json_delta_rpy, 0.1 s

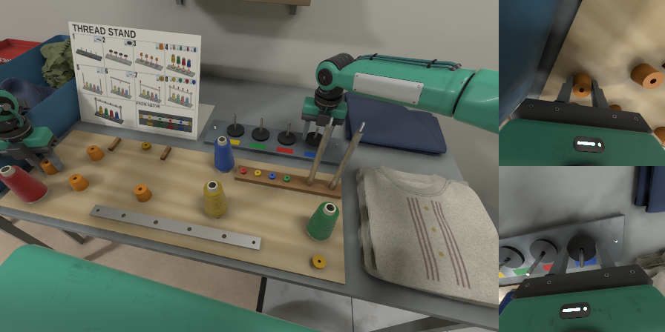R 693 -27 45, -1 0 -100, 3 -100 0, 52. L 395 675 25, 0 0 -100, 39 -92 0, 35. Base. Head 15 50. Camera 129 39 536, 62 15 -77, 25 -97 1

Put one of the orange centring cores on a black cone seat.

{"right": {"position": {"x": 0.1, "y": 0.2, "z": -3.9}, "rotation": {"roll": -0.2, "pitch": 0.1, "yaw": 0.0}, "grip": 0.64}, "left": {"grip": 0.00}}
